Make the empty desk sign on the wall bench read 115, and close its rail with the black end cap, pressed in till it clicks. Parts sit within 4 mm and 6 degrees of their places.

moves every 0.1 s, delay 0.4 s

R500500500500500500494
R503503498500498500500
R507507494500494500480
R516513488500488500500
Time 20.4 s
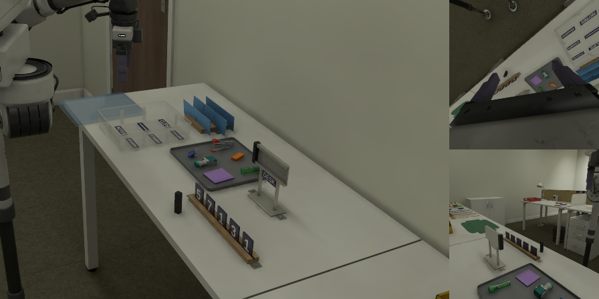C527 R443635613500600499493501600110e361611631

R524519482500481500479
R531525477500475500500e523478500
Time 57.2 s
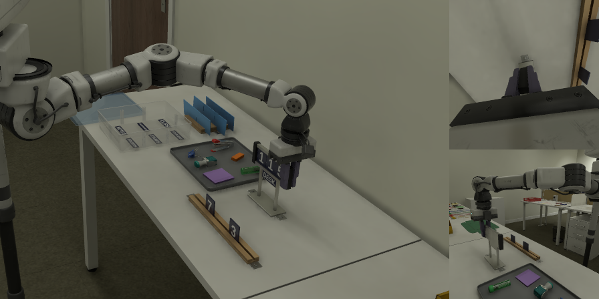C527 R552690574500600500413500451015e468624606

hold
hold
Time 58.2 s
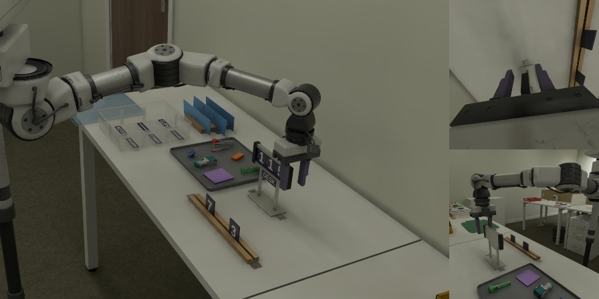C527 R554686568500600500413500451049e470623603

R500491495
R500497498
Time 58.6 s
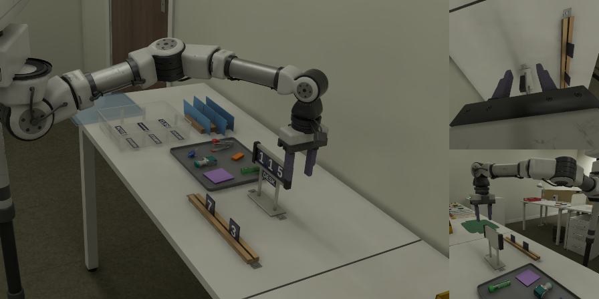C527 R555673559500600500413500451049e473617596

hold
hold
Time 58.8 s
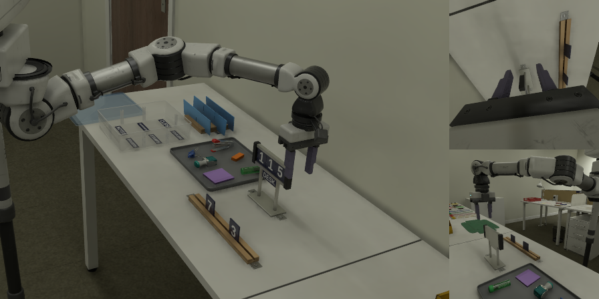C527 R555672558500600500413500451049e473616596

hold
hold
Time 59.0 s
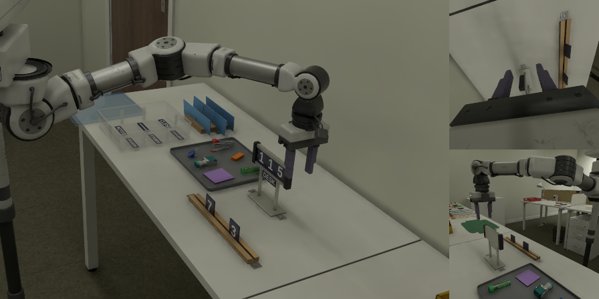C527 R555672558500600500413500451049e473616595

hold
hold
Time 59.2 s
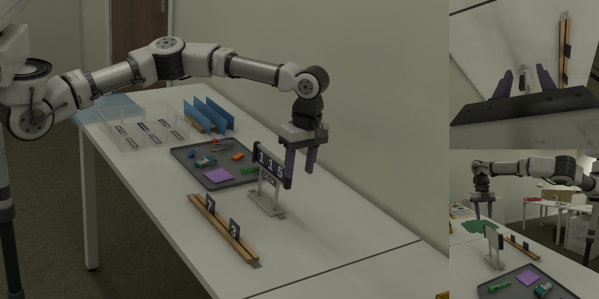C527 R555672558500600500413500451049e473616595

hold
hold
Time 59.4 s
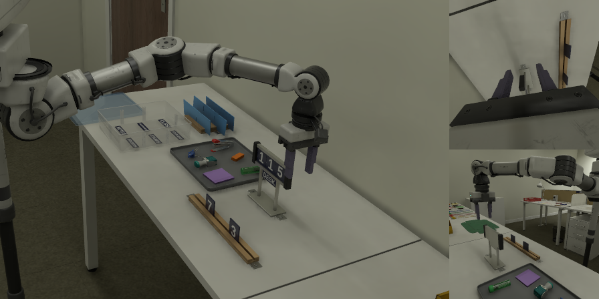C527 R555672558500600500413500451049e473616595

hold
hold
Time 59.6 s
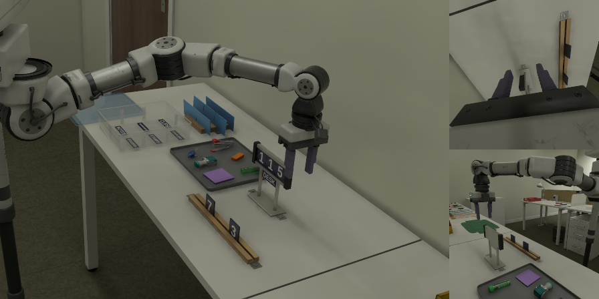C527 R555672558500600500413500451049e473616595

done
